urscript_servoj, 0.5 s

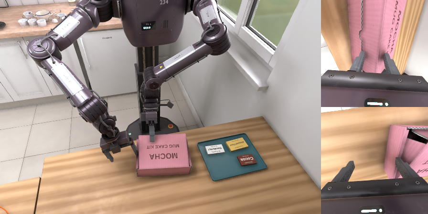R joints 66 51 -91 85 -55 -6 123, 520 -237 68, 14 22 -97, 4 97 23, 100. L joints 83 -6 -122 88 -53 -45 81, 480 -101 101, 64 -12 -76, 75 -14 65, 45. Torso joints 888. Base. Camera 989 -203 849, -66 18 -73, 24 97 2
servoj([1.1594, 0.8933, -1.5895, 1.4846, -0.9657, -0.1066, 2.1424]) # right
rq_move(22) # right
servoj([1.4566, -0.1024, -2.1206, 1.5324, -0.9212, -0.7930, 1.4064]) # left
rq_move(150) # left
set_torso([0.888])
set_base([0.000, 0.000, 0.0000])

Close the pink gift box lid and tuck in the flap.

servoj([1.1580, 0.8744, -1.6045, 1.4746, -0.9780, -0.1350, 2.1457]) # right
rq_move(23) # right
servoj([1.4451, -0.0989, -2.0094, 1.3579, -1.0280, -0.3708, 1.2730]) # left
set_torso([0.887])
set_base([0.000, 0.000, 0.0006])
